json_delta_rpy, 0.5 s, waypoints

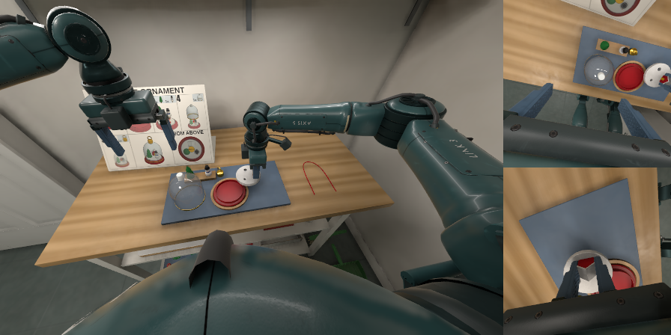R 483 -93 77, 1 1 -100, -100 9 -1, 25. L 451 178 252, 0 0 -100, 0 -100 0, 110. Base. Camera 108 -14 508, 67 -12 -73, -17 -99 0

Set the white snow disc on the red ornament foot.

{"right": {"position": {"x": -1.6, "y": 28.0, "z": -0.4}, "rotation": {"roll": -0.2, "pitch": -0.2, "yaw": 33.3}, "grip": 0.00}, "base": {"forward": -0.2, "left": -0.1, "turn_left": 0.0}}
